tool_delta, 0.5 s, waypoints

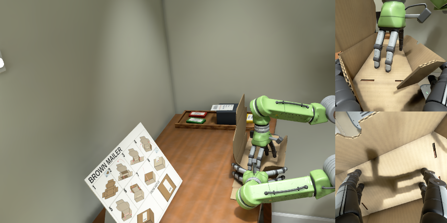R 307 848 1393, 0 100 0, -66 0 -75, 126, tips 18 -74 147, 18 74 147, -18 74 146, -18 -74 146. L 271 830 1301, 32 20 92, 94 1 -33, 126, tips 19 100 128, 18 -100 130, -18 -99 132, -18 92 134. Base. Camera 1638, -4 38 92, 99 12 0

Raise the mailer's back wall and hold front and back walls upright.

R502498514500500500491t501504501i500499501m500502500r500503502 L498493502499500500500t499501499i500500501m500498497r500493505 B500500500
